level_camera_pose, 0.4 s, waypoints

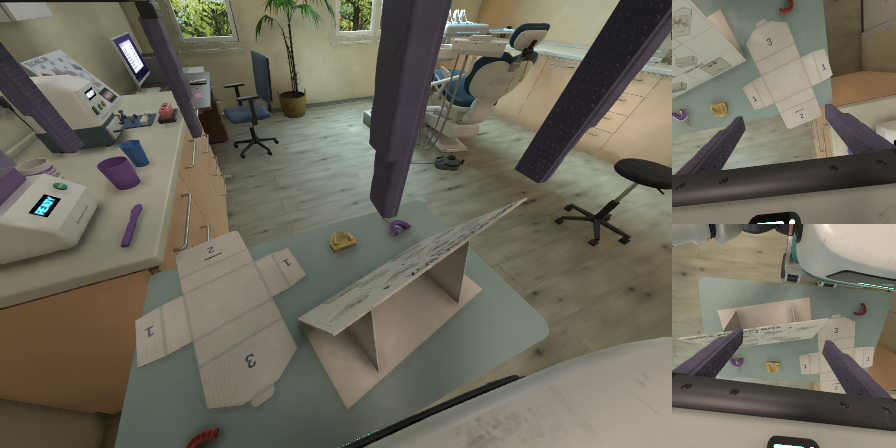R 100 95 147, 0 100 0, -95 0 -31, 128. L -256 120 286, 0 100 0, -95 0 -31, 128. Base. Camera 1369, 0 70 71, 100 0 0
R525524287500600500405500469128 L436530321500600500405500469128 B500500500

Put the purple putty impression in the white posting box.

R526525288501600500403501477098 L436532319500600498409499459088
